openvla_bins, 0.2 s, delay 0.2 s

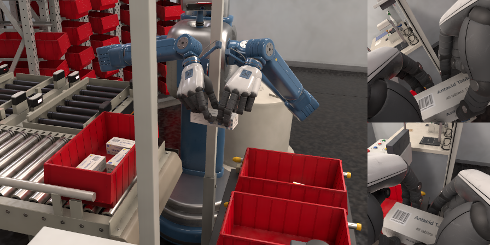R 105 -29 1445, 47 86 19, -37 39 -84, 34, tips 22 29 176, 22 104 178, 9 64 89, -14 61 79, -31 60 72. L 153 -15 1427, -22 92 32, 38 -22 90, 56, tips 22 -27 176, 33 -103 178, 9 -104 178, -14 -57 86, -30 -57 77. Camera 926, 1 -91 -42

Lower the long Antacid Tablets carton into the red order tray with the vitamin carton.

128 127 128 128 128 128 67 128 128 128 128 128 128 128 128 128 128 128 128 128 128 128 128 128 128 128 128 128 77 128 128 128 128 128 128 128 128 128 128 127 127 128 127 127
